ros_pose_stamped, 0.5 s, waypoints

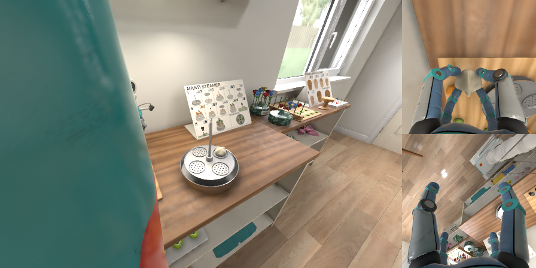R 411 -74 505, 0 0 -100, 0 100 0, 126, tips 0 -73 123, 72 0 123, 0 72 123, -72 0 123. L 132 726 91, 0 1 -100, 68 -73 -1, 43, tips 0 26 124, 29 0 123, 0 -30 123, -29 0 123. Base. Head 60 32. Camera 120 78 428, 42 74 -53, 87 -50 0
right_pose: {position: {x: 0.4113, y: -0.0738, z: 0.5052}, orientation: {x: 0.000, y: -1.000, z: 0.000, w: 0.001}}
right_gripper: {position: 0.1261}
right_thumb: {thumb_x: 0.0000, thumb_y: -0.0726, thumb_z: 0.1232}
right_index: {index_x: 0.0724, index_y: 0.0000, index_z: 0.1233}
right_middle: {middle_x: 0.0000, middle_y: 0.0724, middle_z: 0.1233}
right_ring: {ring_x: -0.0724, ring_y: 0.0000, ring_z: 0.1233}
left_pose: {position: {x: 0.1317, y: 0.7258, z: 0.0913}, orientation: {x: -0.930, y: -0.367, z: 0.000, w: 0.005}}
left_gripper: {position: 0.0426}
left_thumb: {thumb_x: 0.0000, thumb_y: 0.0263, thumb_z: 0.1237}
left_index: {index_x: 0.0286, index_y: 0.0000, index_z: 0.1228}
left_middle: {middle_x: 0.0000, middle_y: -0.0296, middle_z: 0.1230}
left_ring: {ring_x: -0.0292, ring_y: 0.0000, ring_z: 0.1233}
base: {forward: 0.0000, left: 0.0000, turn_left: 0.000}
head: {pan: 1.048, tilt: 0.557}

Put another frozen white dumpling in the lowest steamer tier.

right_pose: {position: {x: 0.4120, y: -0.0736, z: 0.5052}, orientation: {x: 0.000, y: -1.000, z: 0.000, w: 0.002}}
left_pose: {position: {x: 0.2745, y: 0.5838, z: 0.1198}, orientation: {x: -0.928, y: -0.372, z: 0.002, w: 0.001}}
left_gripper: {position: 0.0274}
left_thumb: {thumb_x: 0.0000, thumb_y: 0.0220, thumb_z: 0.1220}
left_index: {index_x: 0.0257, index_y: 0.0000, index_z: 0.1220}
left_middle: {middle_x: 0.0000, middle_y: -0.0249, middle_z: 0.1219}
left_ring: {ring_x: -0.0255, ring_y: 0.0000, ring_z: 0.1225}
head: {pan: 1.046, tilt: 0.558}
